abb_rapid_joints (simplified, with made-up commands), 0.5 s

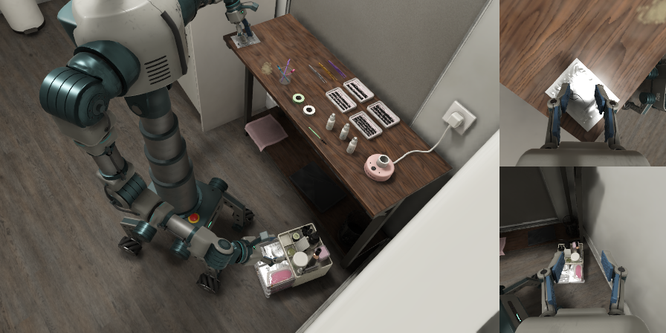R joints -1 0 6 83 54 -52 106, 476 -145 689, 59 57 -56, 70 -71 1, 64. L joints -41 16 74 89 69 -81 110, 9 662 779, 44 1 -90, 1 -100 0, 44. Torso joints 410. Base. Camera 535 -558 1772, -20 51 -84, 91 41 3
T_ROB_R: MoveAbsJ [-1.2,0.3,6.2,83.0,54.0,-52.4,105.6], v10, fine, tool0;
T_ROB_R: g_MoveTo 63.8;
T_ROB_L: MoveAbsJ [-41.1,16.2,74.5,89.4,69.0,-80.8,110.3], v10, fine, tool0;
T_ROB_L: g_MoveTo 43.9;
Set_torso [409.8];
Set_base [0.0,0.0,0.0];

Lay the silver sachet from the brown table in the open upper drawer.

T_ROB_R: MoveAbsJ [-1.3,0.2,6.2,83.1,53.9,-52.4,105.6], v10, fine, tool0;
T_ROB_L: MoveAbsJ [-42.7,9.9,75.1,95.7,68.4,-80.5,111.8], v80, fine, tool0;
T_ROB_L: g_MoveTo 43.6;
